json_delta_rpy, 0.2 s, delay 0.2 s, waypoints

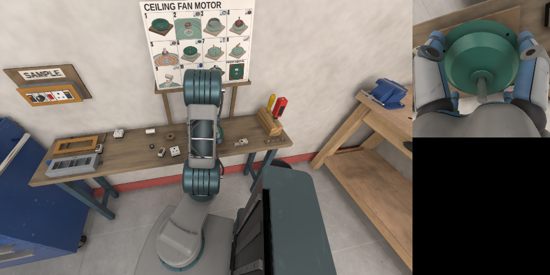R 88 -532 73, 2 -4 -100, 81 -59 4, 160, tips 0 -100 154, 100 0 154, 0 99 154, -99 0 154. Base. Head -78 48. Camera -44 85 707, 14 -66 -74, -98 -21 0

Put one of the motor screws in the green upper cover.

{"arm": {"position": {"x": -3.5, "y": 1.4, "z": 26.3}, "rotation": {"roll": 0.1, "pitch": -0.1, "yaw": 0.0}, "thumb": {"thumb_x": 0.0, "thumb_y": 5.0, "thumb_z": 2.0}, "index": {"index_x": -3.0, "index_y": 0.0, "index_z": 2.0}, "middle": {"middle_x": 0.0, "middle_y": -3.0, "middle_z": 2.0}, "ring": {"ring_x": 4.0, "ring_y": 0.0, "ring_z": 2.0}}, "base": {"forward": -0.3, "left": 0.0, "turn_left": 0.0}, "head": {"pan": 0.1, "tilt": 0.0}}
